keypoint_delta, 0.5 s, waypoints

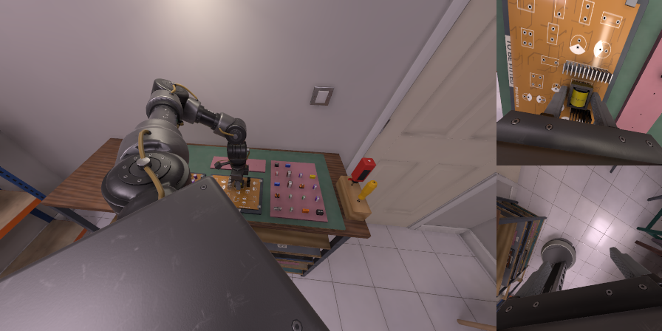R 585 305 -203, 0 100 0, 59 0 -81, 110. L -43 641 493, 0 100 0, 10 0 99, 45. Base. Head 54 47. Camera 690, 0 73 69, 100 0 0

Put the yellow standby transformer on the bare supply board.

R500500500 L500478500500499496500499505 B500500500 E499500
